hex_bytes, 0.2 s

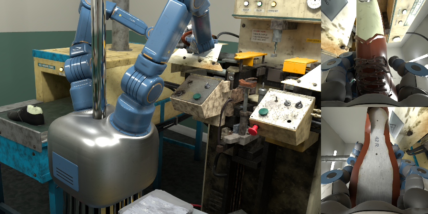R 162 127 1565, -8 1 100, -6 100 -1, 64, tips 0 -42 115, 15 47 117, -17 42 117. L 182 130 1619, 99 6 10, 6 -100 -5, 57, tips 0 39 115, 15 -39 117, -15 -41 117. Camera 1374, 1 29 96, 100 -4 0

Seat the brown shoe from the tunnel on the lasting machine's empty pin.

87080579E7E27F57EC93780080080080080080081880380A81F7FA7908008008006C780085B80C80477B8067FB79D801
